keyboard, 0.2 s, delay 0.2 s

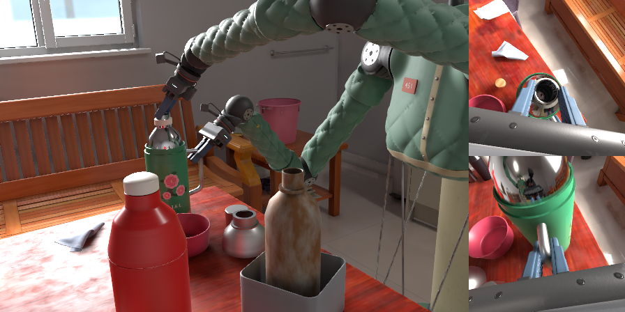R -138 406 1317, -70 62 -36, -46 0 89, 13. L -214 255 1279, -59 80 15, 24 0 97, 38. Base. Camera 573, -1 29 96, 100 4 0

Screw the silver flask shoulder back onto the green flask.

R> x13 L> f4 s2 x6
